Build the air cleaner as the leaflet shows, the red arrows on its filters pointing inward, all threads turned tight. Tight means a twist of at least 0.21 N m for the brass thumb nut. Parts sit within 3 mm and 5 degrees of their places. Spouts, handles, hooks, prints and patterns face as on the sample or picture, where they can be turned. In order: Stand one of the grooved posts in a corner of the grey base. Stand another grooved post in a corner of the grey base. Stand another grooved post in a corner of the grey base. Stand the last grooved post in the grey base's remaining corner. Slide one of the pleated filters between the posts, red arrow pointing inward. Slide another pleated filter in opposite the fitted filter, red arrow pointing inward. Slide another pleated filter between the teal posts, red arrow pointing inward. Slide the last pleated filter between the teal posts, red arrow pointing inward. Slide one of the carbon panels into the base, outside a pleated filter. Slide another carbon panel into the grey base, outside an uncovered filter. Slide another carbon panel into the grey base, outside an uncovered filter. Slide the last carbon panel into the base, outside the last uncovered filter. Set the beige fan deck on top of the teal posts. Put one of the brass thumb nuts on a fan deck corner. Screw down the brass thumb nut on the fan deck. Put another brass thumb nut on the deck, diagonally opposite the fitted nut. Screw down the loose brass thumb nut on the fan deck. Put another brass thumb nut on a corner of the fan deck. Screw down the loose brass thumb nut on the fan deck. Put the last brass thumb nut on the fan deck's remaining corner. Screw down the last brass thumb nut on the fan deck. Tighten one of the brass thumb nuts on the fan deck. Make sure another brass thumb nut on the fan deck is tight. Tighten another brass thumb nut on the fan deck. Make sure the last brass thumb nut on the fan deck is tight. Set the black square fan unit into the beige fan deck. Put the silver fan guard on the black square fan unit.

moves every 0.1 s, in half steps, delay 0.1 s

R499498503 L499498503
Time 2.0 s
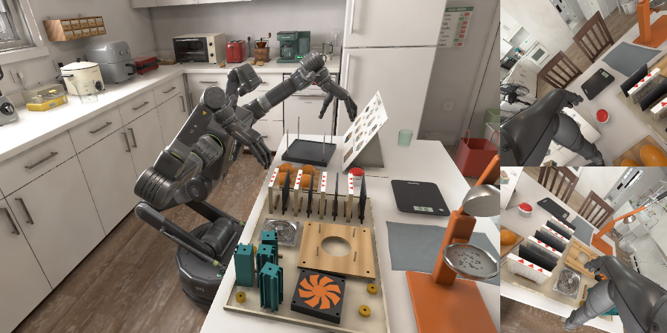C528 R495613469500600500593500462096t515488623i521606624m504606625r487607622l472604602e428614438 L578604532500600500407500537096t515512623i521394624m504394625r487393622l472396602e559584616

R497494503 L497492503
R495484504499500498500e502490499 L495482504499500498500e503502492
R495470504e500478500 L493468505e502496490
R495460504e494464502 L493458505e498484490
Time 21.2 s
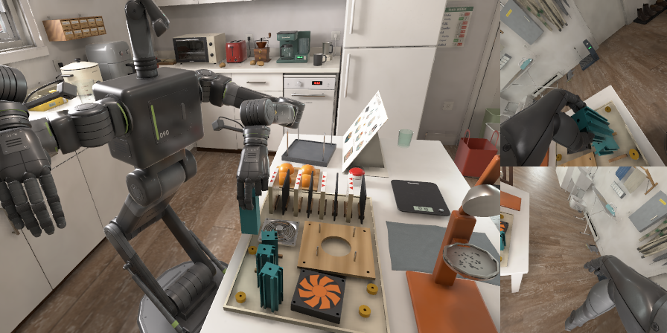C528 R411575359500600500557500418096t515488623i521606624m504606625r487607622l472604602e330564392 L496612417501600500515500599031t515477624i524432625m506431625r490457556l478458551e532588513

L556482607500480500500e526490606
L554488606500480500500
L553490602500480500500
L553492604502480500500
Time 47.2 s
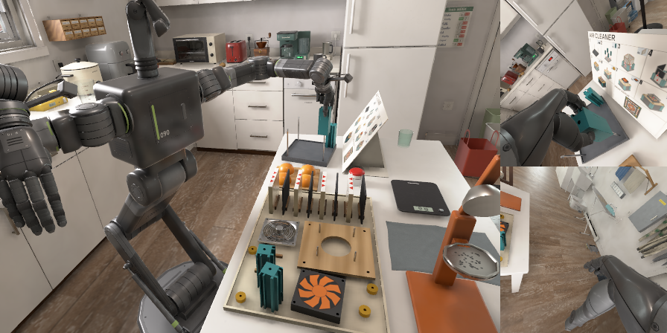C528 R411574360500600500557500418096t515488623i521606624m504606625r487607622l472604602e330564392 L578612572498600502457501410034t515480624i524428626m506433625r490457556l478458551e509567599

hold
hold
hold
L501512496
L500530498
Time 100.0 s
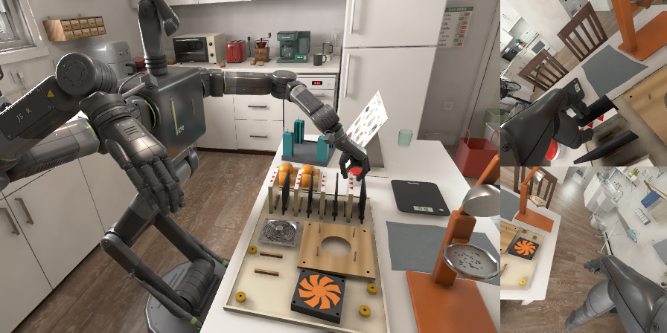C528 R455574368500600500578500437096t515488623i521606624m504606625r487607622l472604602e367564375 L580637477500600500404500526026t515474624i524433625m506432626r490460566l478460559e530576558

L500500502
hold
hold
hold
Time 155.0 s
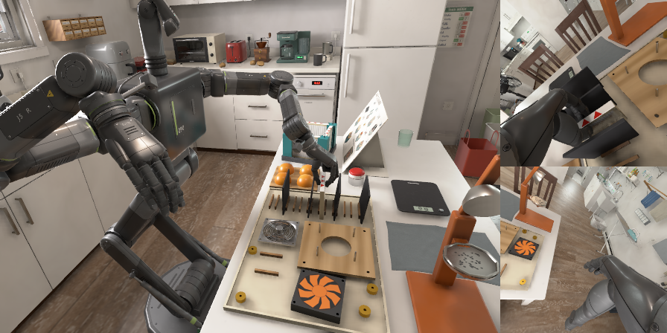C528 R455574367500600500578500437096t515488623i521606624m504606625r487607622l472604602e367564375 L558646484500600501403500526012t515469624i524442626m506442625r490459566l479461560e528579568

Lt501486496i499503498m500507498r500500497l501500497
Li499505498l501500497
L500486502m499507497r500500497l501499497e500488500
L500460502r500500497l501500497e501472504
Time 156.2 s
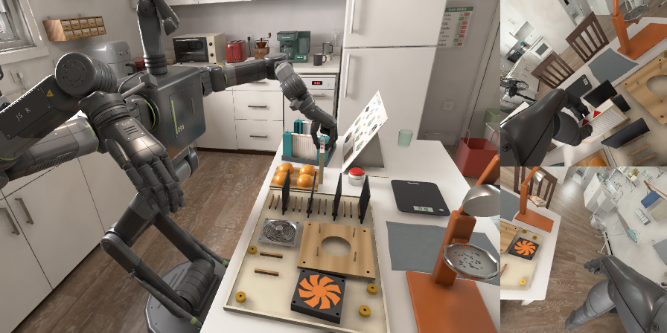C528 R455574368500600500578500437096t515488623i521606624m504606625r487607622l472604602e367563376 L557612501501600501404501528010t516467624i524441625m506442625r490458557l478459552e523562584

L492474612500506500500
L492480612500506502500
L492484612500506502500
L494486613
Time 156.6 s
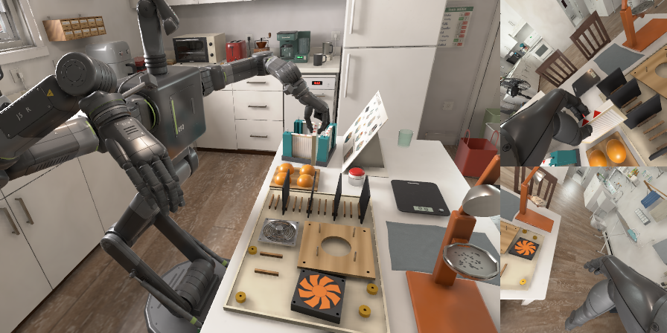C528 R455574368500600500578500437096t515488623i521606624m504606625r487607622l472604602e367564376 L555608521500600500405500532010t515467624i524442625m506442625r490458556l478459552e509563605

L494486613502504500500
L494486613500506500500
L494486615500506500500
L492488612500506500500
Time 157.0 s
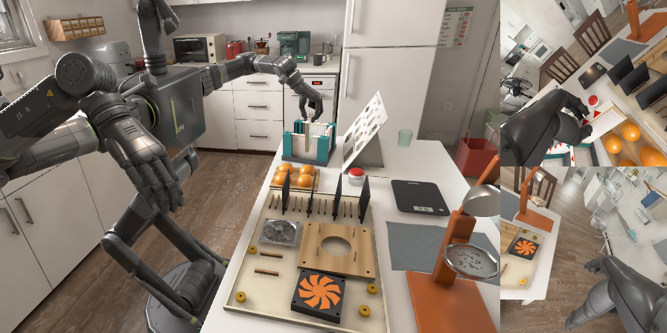C528 R454574368500600500578500437096t515488623i521606624m504606625r487607622l472604602e367564376 L554606544501600500406500535010t515467624i524442625m506442625r490458556l478459552e490565620

L493488610502506500500
L494488613502506502500
L494486613e418518530
Re503508496 L494486613500504500500e425522521
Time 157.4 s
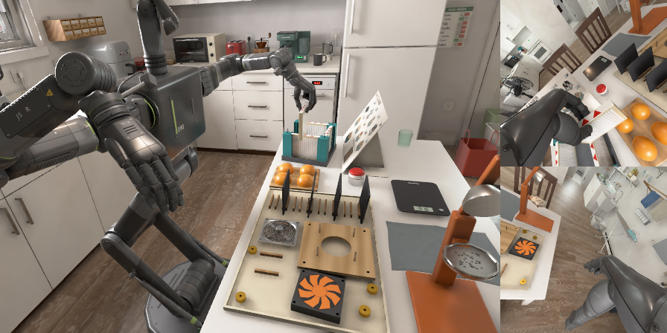C528 R454574368500600500578500437096t515488623i521606624m504606625r487607622l472604602e367564376 L552603567500600500408500538010t515467624i524442625m506442625r490458556l478459552e472568628

L494488613500506500500e432522516
L495488611500506500500e443516510
L494492613502506500500
L495494611502506500500
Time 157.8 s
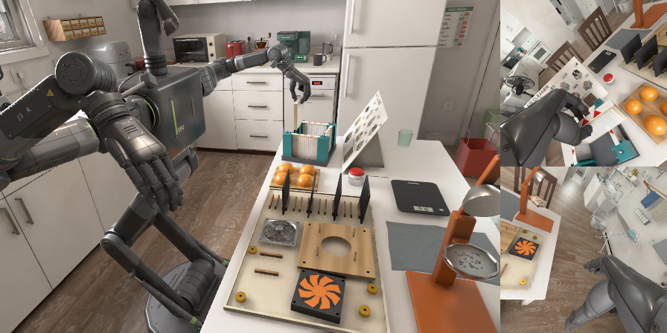C528 R454574368500600500578500437096t515488623i521606624m504606625r487607622l472604602e368564375 L550601590501600500409501542010t515467624i524442625m506442625r490458556l478459552e460572630

L494504605
L496518593
L497530564502502500500
L501536531e486508500
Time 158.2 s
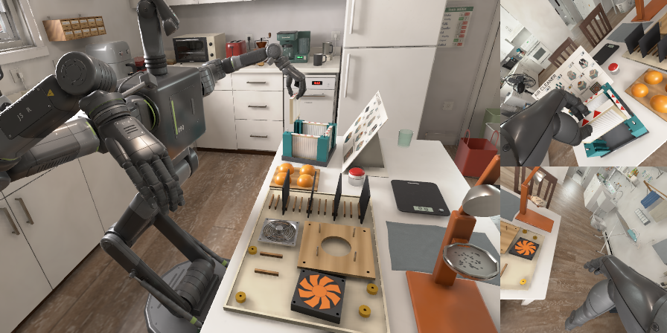C528 R454574368500600500578500437096t515488623i521606624m504606625r487607622l472604602e368564375 L549604609500600500410500544010t515467624i524442625m506442625r490458556l478459552e454573631

Re495494503 L501530506e492510501
L502516498
hold
hold
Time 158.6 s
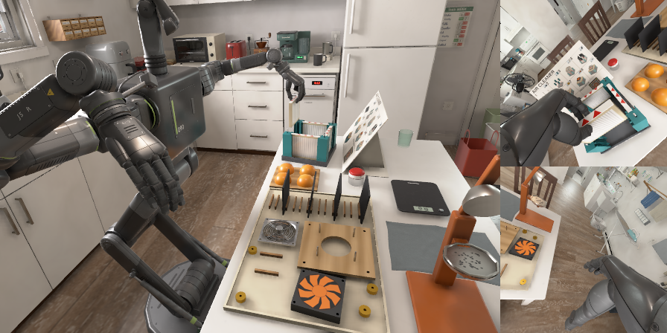C528 R454574368500600500578500437096t515488623i521606624m504606625r487607622l472604602e367564376 L549608610500600501410500544010t515467624i524442625m506442625r490458556l478459552e453574631

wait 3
L503498494
L503498492
hold
hold
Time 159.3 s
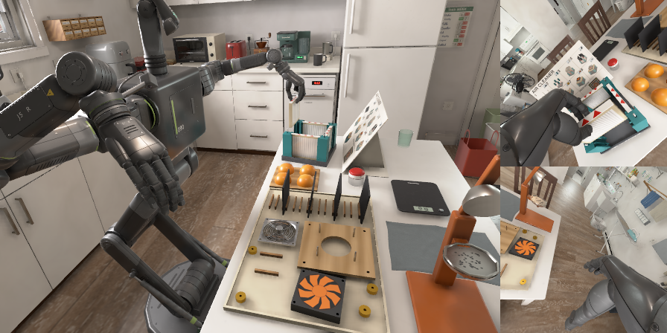C528 R454574368500600500578500437096t515488623i521606624m504606625r487607622l472604602e367564376 L549608609500600501410500544010t515467624i524442625m506442625r490458556l478459552e454574631

hold
L499510494504504499500
L498520489507508497500
L498516489507506497500
hold
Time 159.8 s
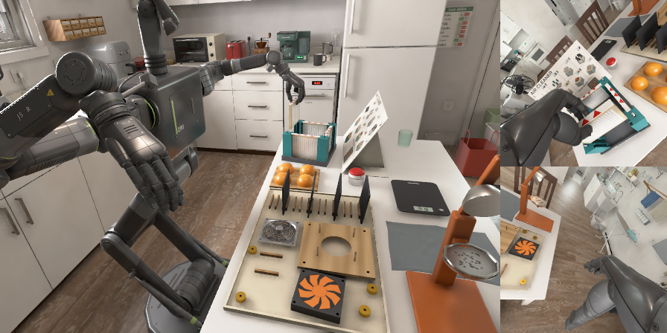C528 R454574368500600500578500437096t515488623i521606624m504606625r487607622l472604602e367564376 L549611608502600504412500547010t515467624i524442625m506442625r490458556l478459552e453574631

Lt499489497m500508496r500499499l500499499
hold
hold
L502500502500502500500
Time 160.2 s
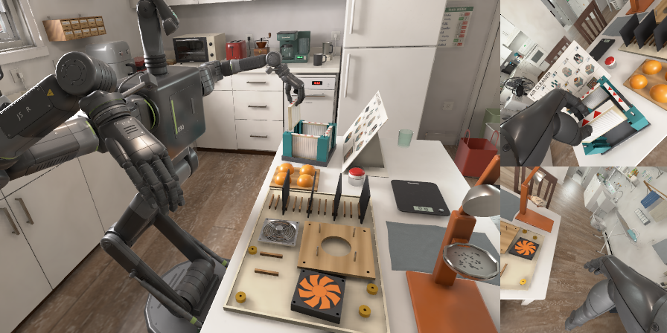C528 R454574368500600500578500437096t515488623i521606624m504606625r487607622l472604602e367564376 L549611608502600505412500547010t515468624i524442625m506443625r490457556l478458551e452574631

L503502505502502498500
hold
L502500500
hold
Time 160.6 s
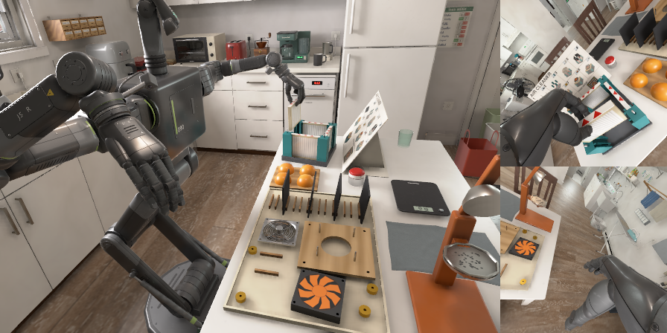C528 R454574368500600500578500437096t515488623i521606624m504606625r487607622l472604602e367564376 L549611609503600506412500548010t515468624i524442625m506443625r490457555l478458551e452574631

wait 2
L500500498499498504500
L500500498499496506500
L503498496499496506500
hold
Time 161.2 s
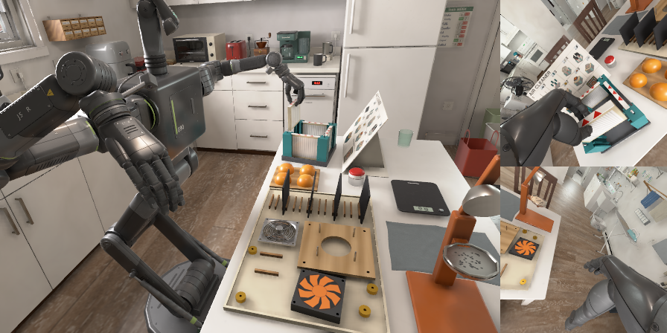C528 R454574368500600500578500437096t515488623i521606624m504606625r487607622l472604602e367564376 L548611609500600505411498546010t515468624i524442625m506443625r490457555l478458551e453573631

hold
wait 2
L502502498
L502504498502498500500
L502506498t501488497
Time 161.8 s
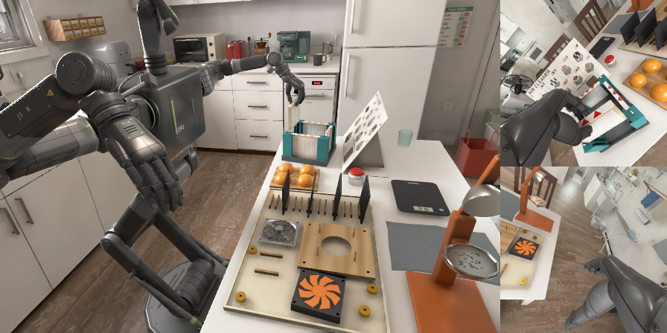C528 R454574368500600500578500437096t515488623i521606624m504606625r487607622l472604602e367564376 L549612608500600505411497546010t515468624i524442625m506443625r490457555l478458551e453573631

L502508498
L500510498
L500510498
L499506494
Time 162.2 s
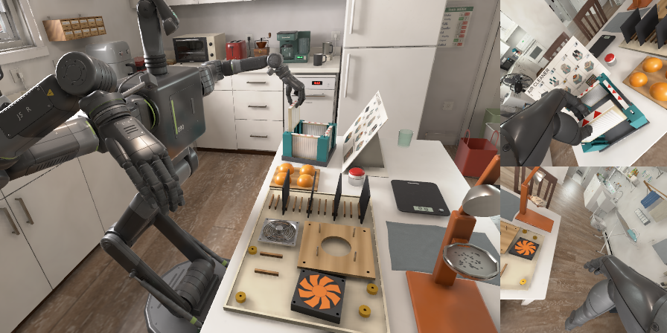C528 R454574368500600500578500437096t515488623i521606624m504606625r487607622l472604602e367564376 L549614608499600506411497545010t515468625i524442625m506443625r490457555l478458551e453573631

L499502492
L499504494498500500500
L502508498
L504510503498500502500
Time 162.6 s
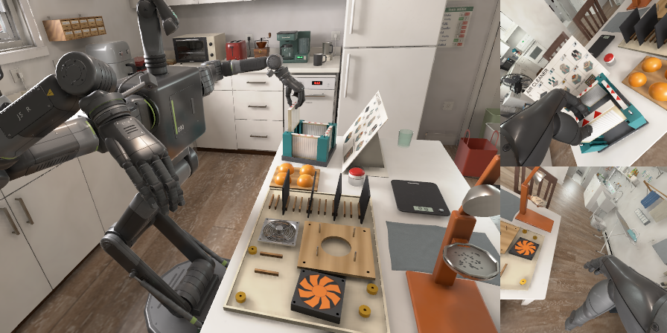C528 R454574368500600500578500437096t515488623i521606624m504606625r487607622l472604602e367564376 L548615608500600505411497545010t515468625i524442625m506443625r490457555l478458551e453573631

L506508503498500502500
L504508503
hold
hold
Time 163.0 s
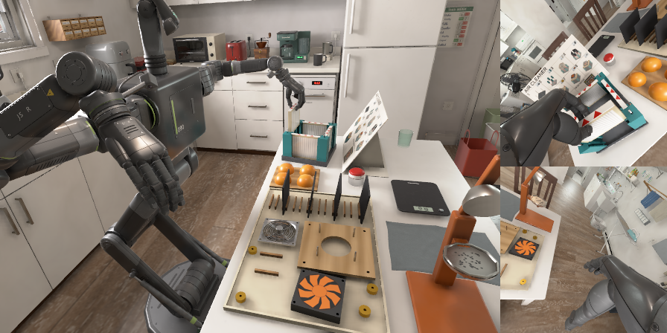C528 R455574368500600500578500437096t515488623i521606624m504606625r487607622l472604602e367564376 L549617608499600504411497545010t515468625i524442625m506443625r490457555l478458551e453573631

hold
L504508503498500502500
L505520505495500503500
L504538503496500501500
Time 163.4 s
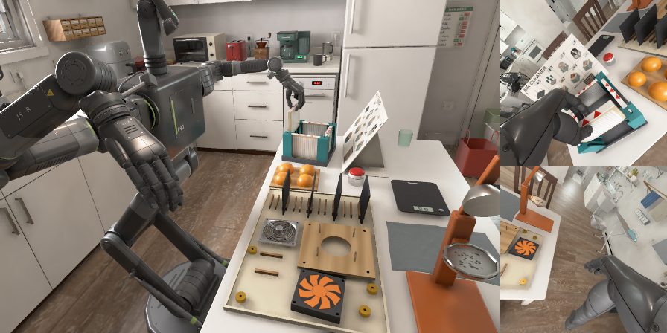C528 R454574368500600500578500437096t515488623i521606624m504606625r487607622l472604602e367564376 L549619609498600502411497545010t515468625i524442625m506443625r490457555l478458551e453573631

L502550500
L500560500e496504499
L502562498e502508498
L503564496
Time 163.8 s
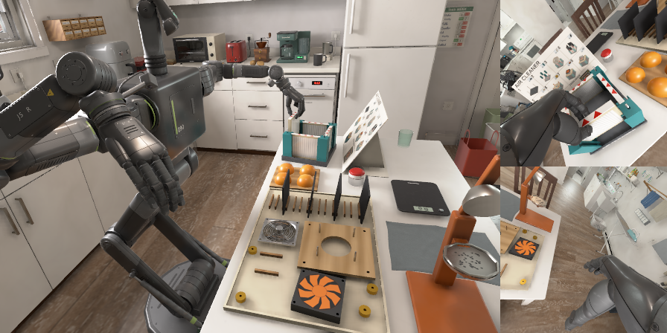C528 R454574368500600500578500437096t515488623i521606624m504606625r487607622l472604602e367564375 L549631609498600501411498545010t515468625i524442625m506443625r490457555l478458551e454574631

L502562498
L500554500
L500540500500500500500
L500524498
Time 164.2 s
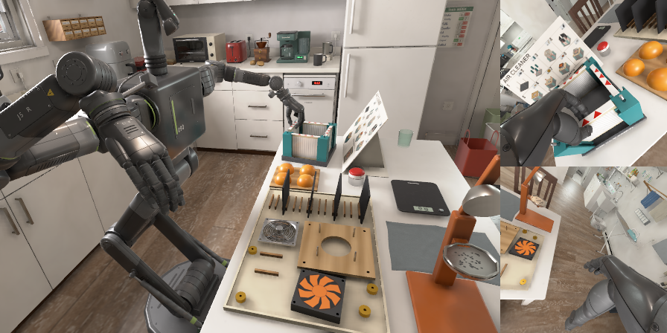C528 R455574368500600500578500437096t515488623i521606624m504606625r487607622l472604602e367564375 L549642609498600501411498546010t515468625i524442625m506443625r490457555l478458551e456573631

L500512498
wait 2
Lt500491498i499503499m500506498
Lt500497499i500501499m500502499
L502500498t500501500i500499500m500499500
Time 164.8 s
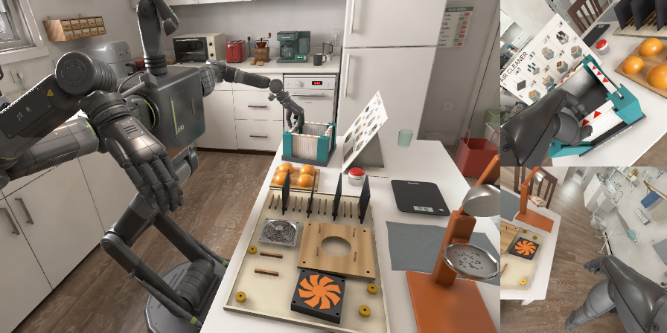C528 R454574368500600500578500437096t515488623i521606624m504606625r487607622l472604602e367564375 L549643609498600501411498545013t515469625i524441625m507442625r490457555l478458551e456573631

Lt500501500i500499500m500499500
Lt500502500i500498500m500498500
Lt500502500i500497500m500498500
Lt500505500i500494500m500493500r500501502l500501501
Li500494500m500493500l501503503
Lr500500505l501503505
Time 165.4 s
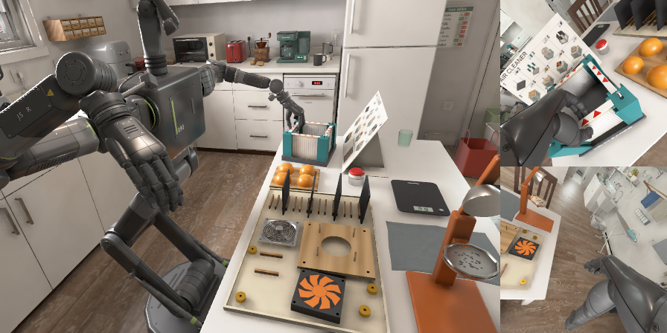C528 R454574368500600500578500437096t515488623i521606624m504606625r487607622l472604602e367564375 L549643609498600501411498545025t515474625i524434625m507434625r490458557l478460553e456573631

Lt500500499r500501504l501501506
Lm500499500r500501507l500500504
Ll500500503
Li500499500r500501503
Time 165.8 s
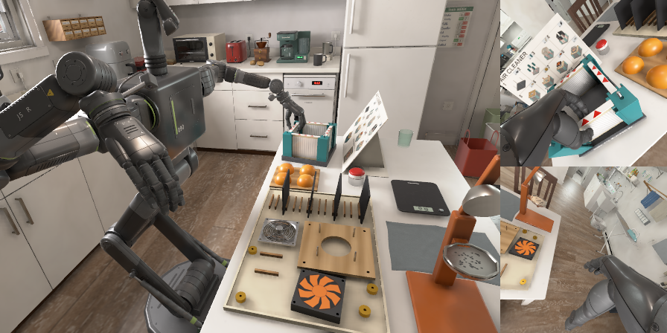C528 R454574368500600500578500437096t515488623i521606624m504606625r487607622l472604602e367564375 L549643609498600501411498545025t515474624i524433625m507433625r490460565l478461558e456573631

Lr500500502l501500502
L502494498
L502472500
L501446496
L503422484
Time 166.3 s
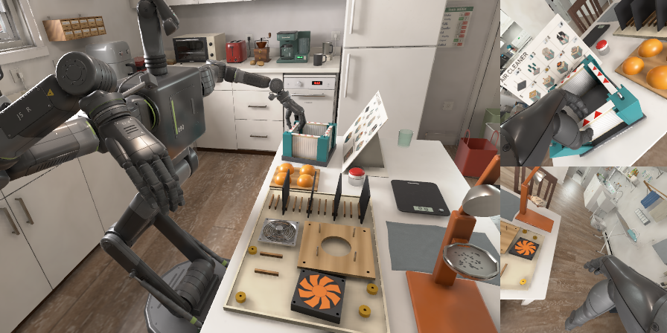C528 R455574368500600500578500437096t515488623i521606624m504606625r487607622l472604602e367564375 L549638609498600501411498545026t515474624i524432625m507433625r490459566l479461560e455573631

L504414464e496504499
L508434432500498500500
L510460400500496500500
L509484382500496500500
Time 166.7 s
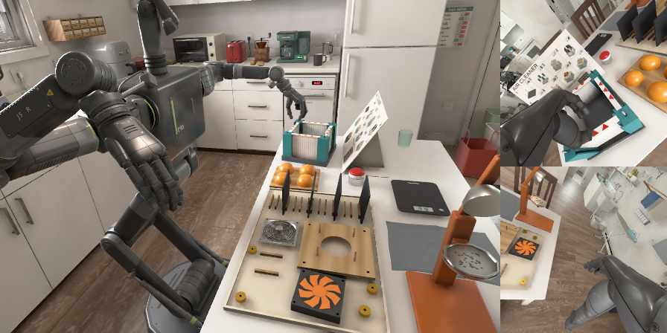C528 R454574368500600500578500437096t515488623i521606624m504606625r487607622l472604602e367564376 L550626600498600501410498545026t515474624i524432625m507433625r490459566l479461560e456572631

L507494379500494500500
L503500381498494500500
L497502382498494500500
L492504383498494500500
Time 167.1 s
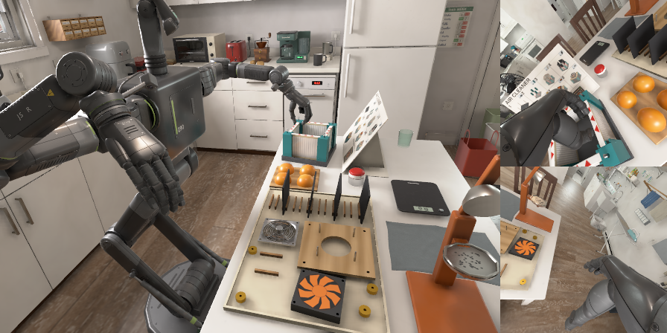C528 R455574368500600500578500437096t515488623i521606624m504606625r487607622l472604602e367564376 L550625576499600501409498541026t515474624i524432625m507433625r490459566l479461560e467570629

L489504380500492500500
L486504382500492500500
L482504383498492500500
L478504384498494500500
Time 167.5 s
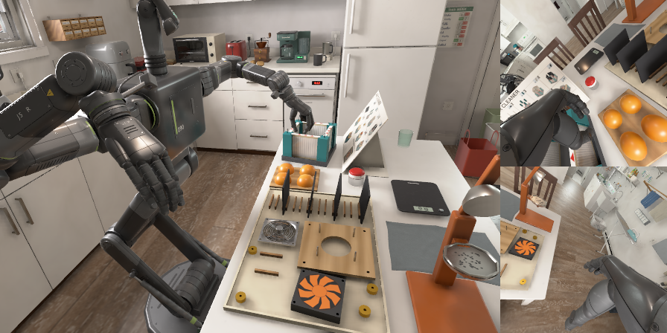C528 R454574368500600500578500437096t515488623i521606624m504606625r487607622l472604602e367564376 L547626549499600501407499536026t515474624i524432625m507433625r490459566l479461560e483568624

L474504386498494500500e597486446
L470504385498492500500e601484435
L467502387500492500500e603488421
L463506390500492500500e602492408
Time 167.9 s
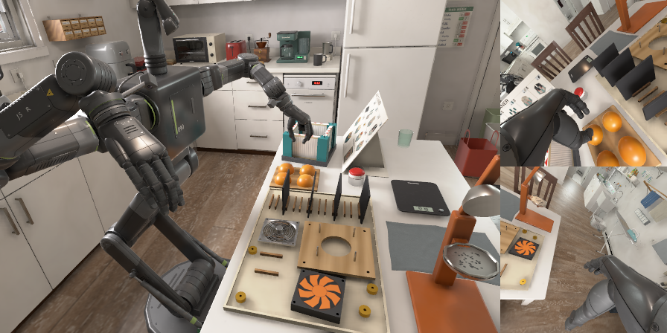C528 R454574368500600500578500437096t515488623i521606624m504606625r487607622l472604602e367563376 L541626526500600501405499532026t515474624i524432625m507433625r490459566l479461560e503566611

L459506389498494500500
L454510392500494500500
L451512396500494500500
L454522406
